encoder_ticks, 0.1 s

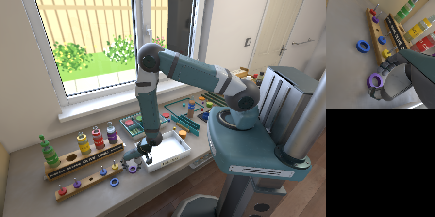R joints 1 64 123 -44 0, 491 8 802, 0 0 -100, 100 -2 0, 42, tips 15 20 124, 21 76 125, 4 79 125. Torso joints 768. Base. Camera 281 555 1518, 9 -84 -53, -99 -11 2
2059,2775,3444,1553,2049,42,15,20,124,21,76,125,4,79,125,768,0,0,2048

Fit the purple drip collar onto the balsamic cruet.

2058,2791,3433,1546,2049,47,15,15,124,21,78,126,4,78,125,768,0,0,2048
